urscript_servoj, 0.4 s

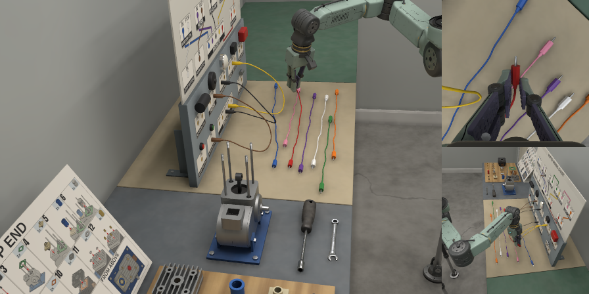R joints 70 100 -84 116 87 -93 97, 691 -128 72, 17 -20 -97, -77 -64 0, 11. Torso joints 610. Base. Camera 513 1501 812, 24 -82 -52, -97 -23 -8
servoj([1.2216, 1.7510, -1.4629, 2.0325, 1.5206, -1.6154, 1.6959])
rq_move(231)
set_torso([0.610])
set_base([0.000, 0.000, 0.0000])

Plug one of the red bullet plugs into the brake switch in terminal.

servoj([1.3430, 1.6985, -1.4858, 2.1219, 1.3008, -1.3786, 1.1771])
rq_move(255)
set_base([0.000, 0.000, 0.0001])
